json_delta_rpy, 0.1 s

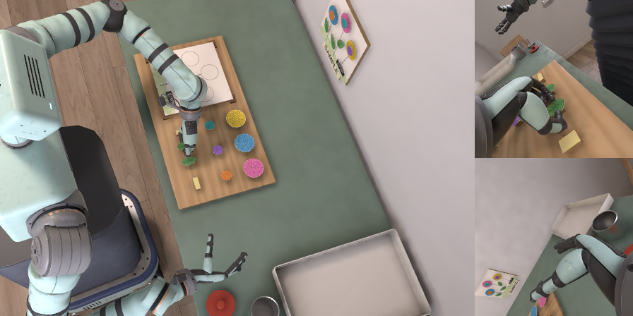R 371 -328 201, 73 68 5, 64 -67 -38, 81, tips 13 -10 103, 18 89 104, 3 90 105. L 390 29 29, -21 2 -98, 9 100 0, 12, tips 14 -21 90, 15 -55 92, 5 -36 57. Base. Camera 181 -541 1465, 22 31 -92, 92 -39 9

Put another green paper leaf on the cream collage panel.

{"left": {"position": {"x": 0.0, "y": 0.0, "z": 5.5}, "grip": 0.13}}
